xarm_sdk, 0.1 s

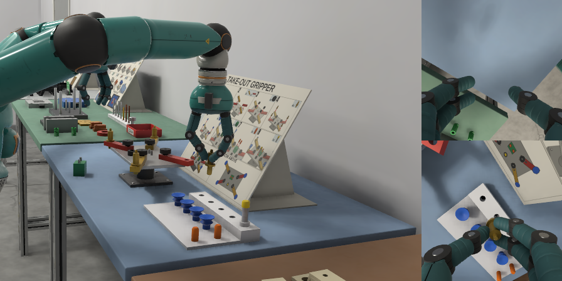R 577 -307 975, 1 0 -100, 90 -43 1, 3, tips 0 -10 145, 12 11 147, -12 9 146. L 392 335 1005, 0 0 -100, -78 -63 0, 41, tips 0 30 145, 12 -29 146, -12 -29 146. Base. Camera 250 -1367 1217, 29 94 -19, 96 -29 5
right.set_servo_cartesian([576.5, -307.4, 974.8, 179.7, -0.4, 64.3])
right.set_gripper_position(18)
right.move_thumb(0.0, -10.1, 145.1)
right.move_index(11.5, 10.5, 147.0)
right.move_middle(-11.5, 8.8, 146.4)
left.set_servo_cartesian([391.6, 334.6, 1004.9, 179.9, 0.3, -51.2])
left.set_gripper_position(279)
left.move_thumb(0.0, 29.8, 145.3)
left.move_index(11.5, -28.8, 146.2)
left.move_middle(-11.5, -28.5, 146.4)
base.move(0.0, 0.0, 0.0)

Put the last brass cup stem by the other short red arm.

right.set_servo_cartesian([571.0, -254.5, 982.8, 179.8, -0.6, 64.3])
right.set_gripper_position(0)
right.move_thumb(0.0, -4.5, 142.7)
right.move_index(11.5, 3.5, 145.0)
right.move_middle(-11.5, 6.5, 145.2)
left.set_servo_cartesian([391.8, 334.6, 1004.8, 179.9, 0.2, -51.2])
left.set_gripper_position(278)
left.move_thumb(0.0, 29.3, 145.8)
left.move_index(11.5, -29.0, 146.2)
left.move_middle(-11.5, -27.9, 146.7)
